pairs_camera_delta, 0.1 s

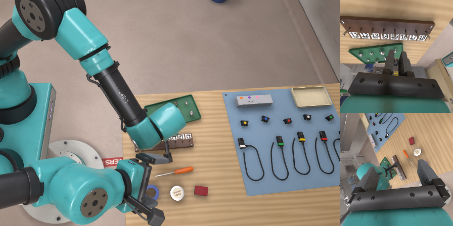R -36 157 575, 61 10 78, -24 97 7, 94. L -34 61 861, -15 20 97, -99 -6 -14, 15. Camera 891, 9 -44 -89

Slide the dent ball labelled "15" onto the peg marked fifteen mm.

R: position x=+0 y=+0 z=+0 | L: position x=+2 y=+13 z=-4 rotation rx=+9.2 ry=+0.1 rz=-1.4 grip=-4
